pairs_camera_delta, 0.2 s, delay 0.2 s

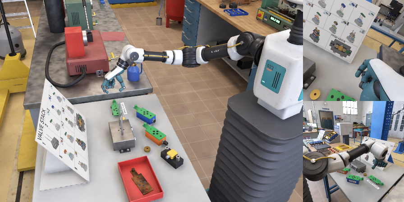R -196 -45 1406, 6 94 35, -96 14 -23, 35, tips 15 12 111, 15 81 112, 6 43 74, -10 40 66, -21 40 59. Base. Camera 1725, 2 -82 -58

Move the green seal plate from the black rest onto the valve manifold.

position x=-13 y=+18 z=+75 rotation rx=+0.1 ry=-0.2 rz=+0.3 grip=+1 thumb thumb_x=-1 thumb_y=+0 thumb_z=+1 middle middle_x=+0 middle_y=+0 middle_z=+0 ring ring_x=+0 ring_y=+0 ring_z=+0 little little_x=+0 little_y=+0 little_z=+0 | base forward=+0 left=+0 turn_left=+0.0
